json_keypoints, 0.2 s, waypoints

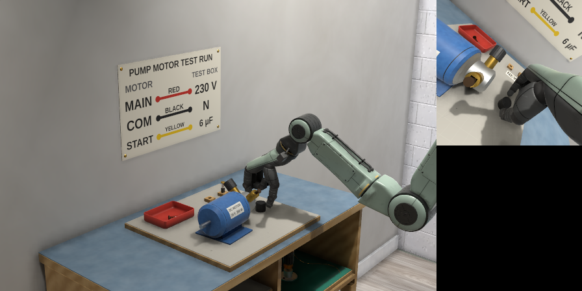R 662 -83 50, 0 0 -100, 98 -18 0, 22, tips 19 28 149, 20 85 150, 8 53 87, -13 48 80. Base. Camera 37 1484 751, 42 -86 -30, -90 -44 0
{"arm": {"points": [662.2, -82.6, 170.1, 641.8, -79.1, 50.1, 682.8, -86.8, 50.1], "thumb": [19.3, 28.0, 149.0], "index": [19.8, 84.8, 150.4], "middle": [7.8, 52.7, 86.5], "ring": [-13.3, 48.2, 79.5]}, "base": [0.0, 0.0, 0.000]}

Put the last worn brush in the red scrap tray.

{"arm": {"points": [662.3, -82.6, 205.1, 641.9, -79.2, 85.1, 682.7, -86.8, 85.1], "thumb": [19.5, 28.1, 149.1], "index": [19.4, 85.6, 150.6], "middle": [7.8, 52.7, 89.5], "ring": [-13.3, 47.9, 79.8]}, "base": [0.1, 0.0, 0.000]}
